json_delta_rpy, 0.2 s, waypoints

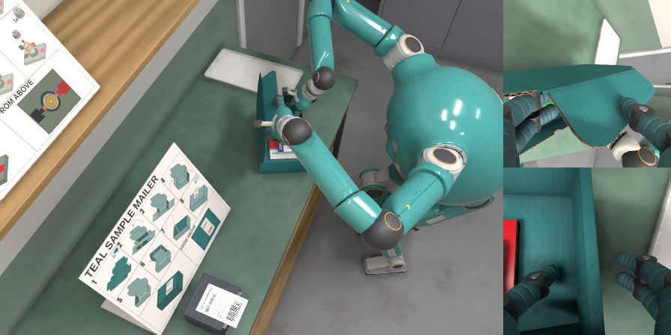R 493 -134 28, 49 -18 -85, 1 -98 21, 58, tips 0 -38 145, 12 37 146, -12 37 146. L 543 54 224, 22 -76 -61, -13 -64 76, 62, tips 0 43 145, 12 -35 146, -12 -37 146. Base. Camera 575 908 1199, 3 -57 -82, -100 1 -4

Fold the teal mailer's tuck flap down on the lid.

{"right": {"position": {"x": -0.2, "y": -3.0, "z": -8.0}, "rotation": {"roll": -1.4, "pitch": 0.9, "yaw": -0.1}, "grip": 0.50, "thumb": {"thumb_x": 0.0, "thumb_y": -5.0, "thumb_z": 1.0}, "index": {"index_x": 0.0, "index_y": 0.4, "index_z": 0.0}, "middle": {"middle_x": 0.0, "middle_y": 0.1, "middle_z": 0.0}}, "left": {"position": {"x": 0.6, "y": 1.5, "z": -27.2}, "rotation": {"roll": 2.8, "pitch": -4.8, "yaw": -3.6}, "grip": 0.39, "thumb": {"thumb_x": 0.0, "thumb_y": -6.0, "thumb_z": -0.1}, "index": {"index_x": 0.0, "index_y": -5.0, "index_z": 1.0}, "middle": {"middle_x": 0.0, "middle_y": -0.7, "middle_z": -0.3}}, "base": {"forward": 0.1, "left": 0.1, "turn_left": 0.0}}
